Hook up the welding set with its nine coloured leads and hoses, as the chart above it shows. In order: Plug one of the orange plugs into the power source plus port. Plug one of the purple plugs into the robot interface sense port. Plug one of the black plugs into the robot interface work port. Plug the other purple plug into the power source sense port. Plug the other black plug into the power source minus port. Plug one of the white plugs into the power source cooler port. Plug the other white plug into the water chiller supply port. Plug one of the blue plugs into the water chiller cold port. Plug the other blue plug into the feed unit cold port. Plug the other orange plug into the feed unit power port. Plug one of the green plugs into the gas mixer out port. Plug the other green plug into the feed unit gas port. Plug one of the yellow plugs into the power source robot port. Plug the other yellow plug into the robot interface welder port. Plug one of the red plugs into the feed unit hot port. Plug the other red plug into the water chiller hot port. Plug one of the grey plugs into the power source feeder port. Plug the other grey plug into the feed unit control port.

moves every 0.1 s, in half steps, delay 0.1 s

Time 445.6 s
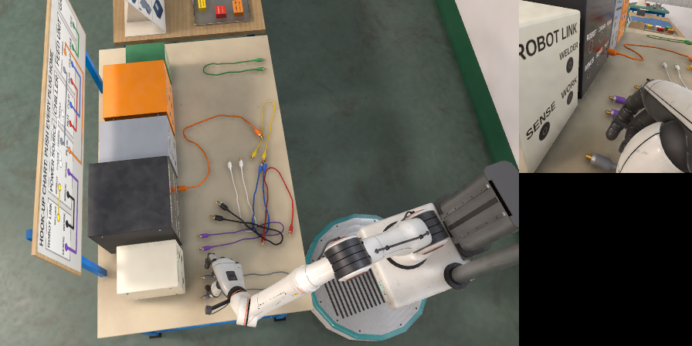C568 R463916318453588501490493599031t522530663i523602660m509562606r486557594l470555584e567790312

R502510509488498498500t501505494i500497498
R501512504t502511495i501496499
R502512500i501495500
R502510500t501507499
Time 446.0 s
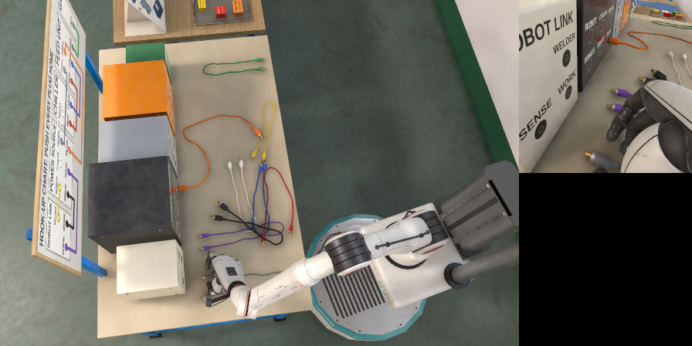C568 R463919319453588495489500599020t523537655i524596656m509562605r486557594l470555584e567788315

R502506500
R502502500
hold
Rt500498499i500497499m500500499
Rt500499500i499499500m501500500
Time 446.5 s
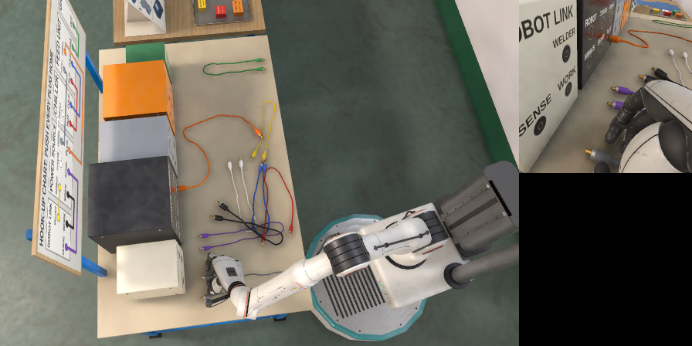C568 R463920319453588495489500599014t524542655i525592657m509562605r486557594l470555584e566789314

R502502500500502500500i500498499m501500500
R502508500t501504499i501496498m500500497r500500497l500501498
R502508500500502500500t500501500i500501500m499500501r500500501l500500501
R500506500t500501500r500500501l500500501
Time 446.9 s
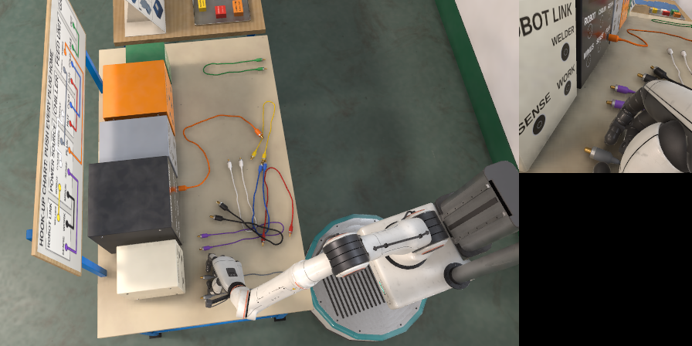C568 R463921319454588495490500599013t524541654i525589656m509562604r486557593l470556584e566790314

R500504500m500500502
R502506500
R502498502t500499501
hold
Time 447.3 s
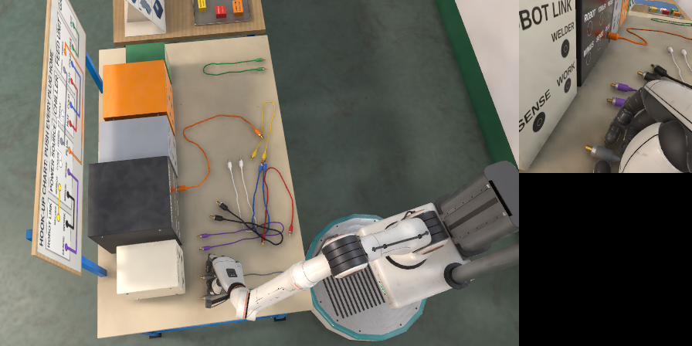C568 R463922319453588495490500600012t524543654i525591656m509562605r486557594l469556585e565791314

Ri500500501
hold
hold
hold
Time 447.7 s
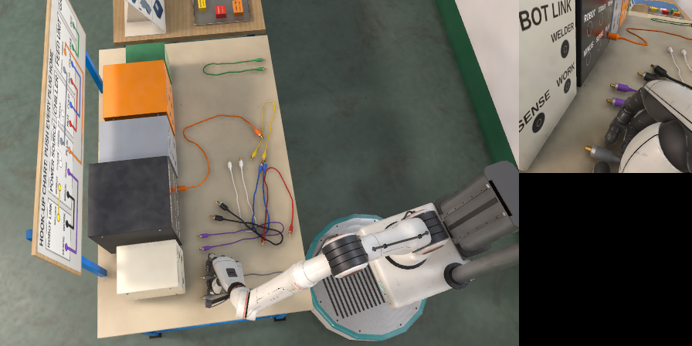C568 R463922319454588496490500600013t524542655i525591657m509562605r486557594l469556585e565791314

R502496500499498506500t500503500i500497500
R502492500500496512500t500505500i500495500
Ri500494500
R502494500499500504500t500503500i501494500
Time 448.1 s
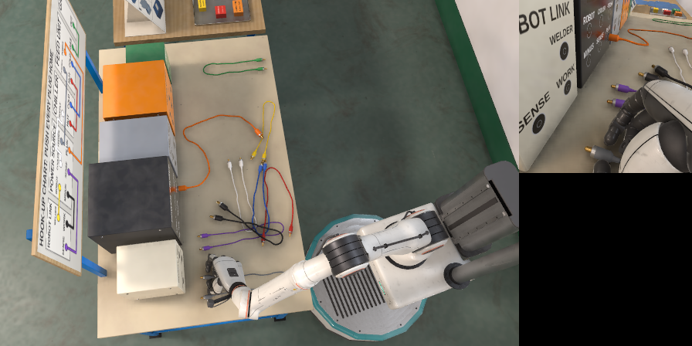C568 R463921319450586495489500599009t524545655i525589657m509562605r486557594l469556585e566790314

Rt500502500
Rt500502500
Rt500498500i500499499
Rt500503498i500494497m500500498r500500498l501500498
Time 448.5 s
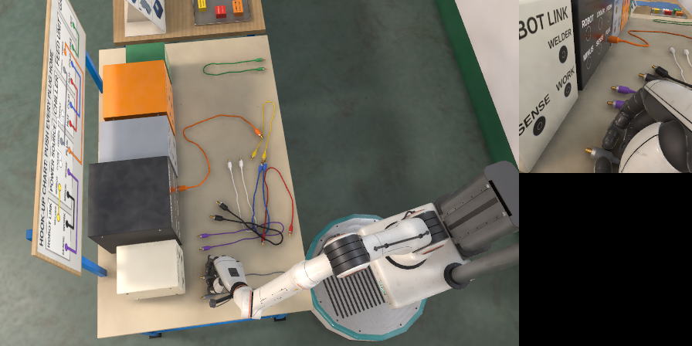C568 R463921319449586494489500599003t525548655i526583657m509562605r486557594l469556585e566789314

Rt500501500i500497500m500501500r500500499l501500500
Rt500505500i500496500m500500501r500500501
Rt500502500i500499500m500500501r500500501
Rt500507497i501494496m500500497r500500497l500500497
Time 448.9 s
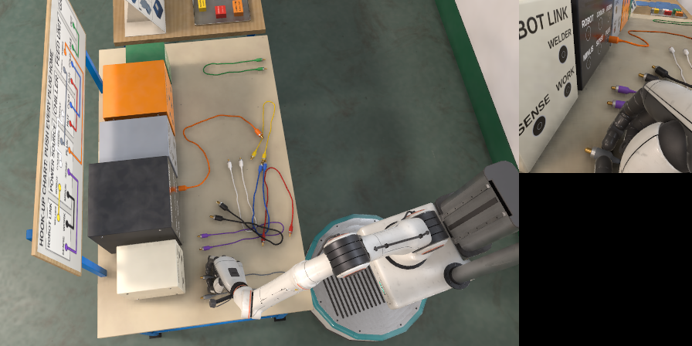C568 R463921319449586495489500599000t525549654i526580657m509562605r486557593l470555584e566789314

Rt501510495i502490494m500499495r500500496l501500496
R500496502m500500495r500500496
R502490502t501512494i502489494m500500495r500500496l501501496
R502482500i502488494m500500495r500500496
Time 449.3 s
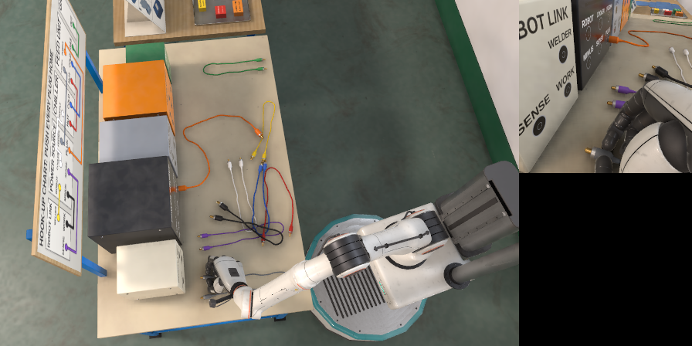C568 R463920319449586495489500599000t524550655i526580656m509561601r486557590l470556581e566789314

R502474500t502513494m500500496r500501496l501501497
R500464500m500500496r500501496l500501497
R500458502m500500496r500501496l500501497
R502466502
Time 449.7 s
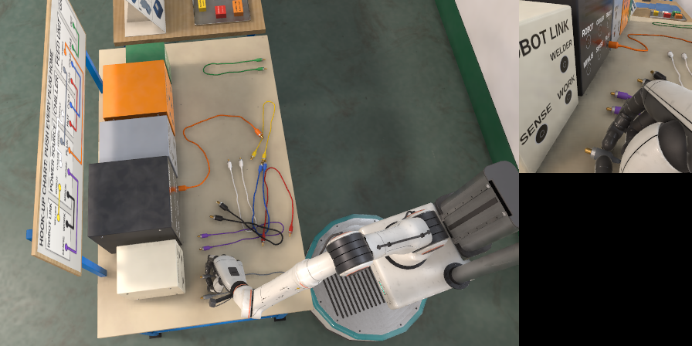C568 R463915319449586495489500599000t524550655i526580656m509562595r486558585l470557577e568786315

Rm500501496r499501496l500501497
R502498500
hold
Rm500502499r500502499l500501499
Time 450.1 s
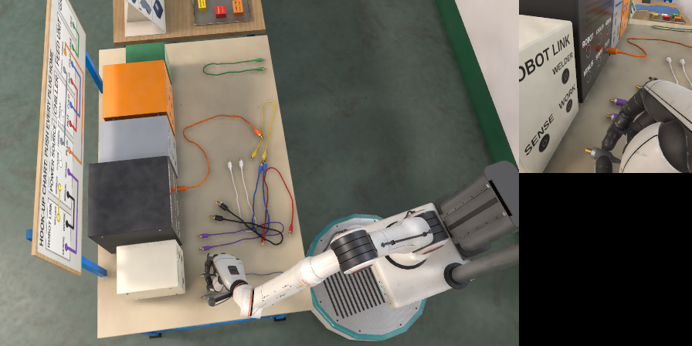C568 R463911319449586495489500599000t524550655i526580656m509562590r486558581l469558573e570784315

hold
R503496496
R514486480500498498500r499502499
R529478457500496498500
R545482427501496496500
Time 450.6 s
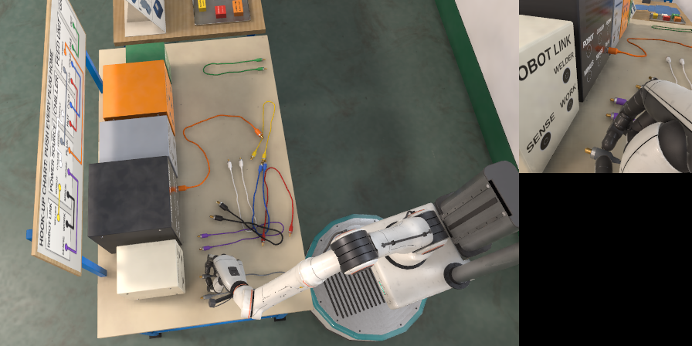C568 R464910317449586494488500599001t524550655i526580656m509564589r486560580l469559573e571783315

R557500407501496494500t502515493i503487493
R558522403501494494500t502516492i503485492
R551538418501494496500t502517492
R533546445
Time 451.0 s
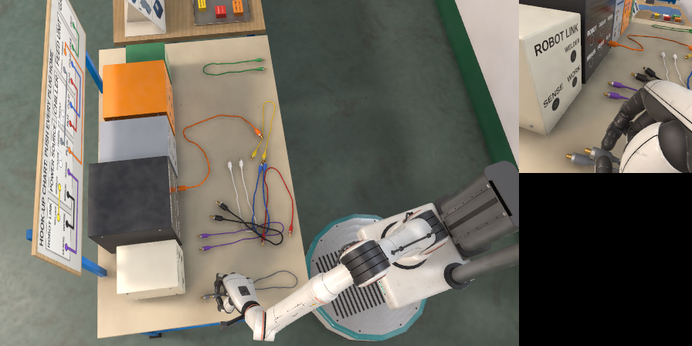C568 R475910298452587493485499599001t524550655i527580657m509564589r485561579l469560572e576781306

R520544469498498498500i503485491
R511526488
R505506497
hold
